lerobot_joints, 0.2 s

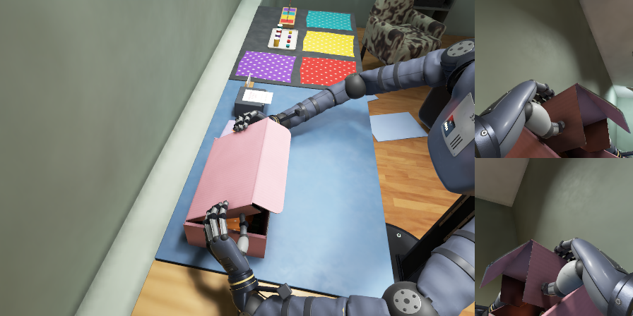R joints 50 26 -70 64 33 49 79, 638 -13 971, 9 99 5, 67 -10 74, 62, tips 15 8 125, 21 85 125, 4 85 125, -13 86 122, -28 88 109. L joints 61 44 -91 46 44 78 97, 639 271 975, 11 -99 6, -67 -12 -73, 50, tips 14 -15 124, 22 -79 125, 5 -80 126, -13 -84 122, -27 -82 109. Torso joints 652. Base. Camera 551 648 1588, 14 -66 -73, -98 -19 -1
{"right_j1.pos": 50.4, "right_j2.pos": 26.3, "right_j3.pos": -70.1, "right_j4.pos": 63.7, "right_j5.pos": 32.6, "right_j6.pos": 48.6, "right_j7.pos": 78.8, "right_grip.pos": 65, "right_thumb_x.pos": 15.1, "right_thumb_y.pos": 7.9, "right_thumb_z.pos": 124.5, "right_index_x.pos": 21.0, "right_index_y.pos": 85.2, "right_index_z.pos": 125.1, "right_middle_x.pos": 4.1, "right_middle_y.pos": 85.2, "right_middle_z.pos": 124.7, "right_ring_x.pos": -12.6, "right_ring_y.pos": 86.4, "right_ring_z.pos": 121.6, "right_little_x.pos": -27.5, "right_little_y.pos": 87.9, "right_little_z.pos": 109.3, "left_j1.pos": 60.8, "left_j2.pos": 44.3, "left_j3.pos": -90.7, "left_j4.pos": 45.8, "left_j5.pos": 43.7, "left_j6.pos": 78.2, "left_j7.pos": 96.9, "left_grip.pos": 52, "left_thumb_x.pos": 14.1, "left_thumb_y.pos": -15.2, "left_thumb_z.pos": 124.1, "left_index_x.pos": 21.5, "left_index_y.pos": -79.2, "left_index_z.pos": 125.4, "left_middle_x.pos": 4.6, "left_middle_y.pos": -80.3, "left_middle_z.pos": 126.0, "left_ring_x.pos": -12.7, "left_ring_y.pos": -83.8, "left_ring_z.pos": 121.6, "left_little_x.pos": -27.1, "left_little_y.pos": -82.5, "left_little_z.pos": 109.4, "t1.pos": 652.4, "forward.pos": 0.0, "left.pos": 0.0, "turn_left.pos": 0.0}

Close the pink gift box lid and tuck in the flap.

{"right_j1.pos": 50.2, "right_j2.pos": 26.5, "right_j3.pos": -70.0, "right_j4.pos": 64.0, "right_j5.pos": 32.7, "right_j6.pos": 48.4, "right_j7.pos": 78.7, "right_grip.pos": 64, "right_thumb_x.pos": 15.8, "right_thumb_y.pos": 8.9, "right_thumb_z.pos": 124.7, "right_index_x.pos": 20.9, "right_index_y.pos": 84.5, "right_index_z.pos": 125.1, "right_middle_x.pos": 4.1, "right_middle_y.pos": 84.1, "right_middle_z.pos": 124.5, "right_ring_x.pos": -12.6, "right_ring_y.pos": 84.1, "right_ring_z.pos": 121.3, "right_little_x.pos": -27.2, "right_little_y.pos": 87.7, "right_little_z.pos": 109.5, "left_j1.pos": 60.8, "left_j2.pos": 44.3, "left_j3.pos": -90.7, "left_j4.pos": 46.0, "left_j5.pos": 43.8, "left_j6.pos": 78.0, "left_j7.pos": 96.9, "left_grip.pos": 49, "left_thumb_x.pos": 14.7, "left_thumb_y.pos": -16.1, "left_thumb_z.pos": 124.1, "left_index_x.pos": 21.4, "left_index_y.pos": -78.4, "left_index_z.pos": 125.4, "left_middle_x.pos": 4.4, "left_middle_y.pos": -77.0, "left_middle_z.pos": 125.2, "left_ring_x.pos": -12.8, "left_ring_y.pos": -84.1, "left_ring_z.pos": 121.6, "left_little_x.pos": -27.1, "left_little_y.pos": -82.5, "left_little_z.pos": 109.4, "t1.pos": 652.3, "forward.pos": 0.0, "left.pos": 0.0, "turn_left.pos": 0.0}
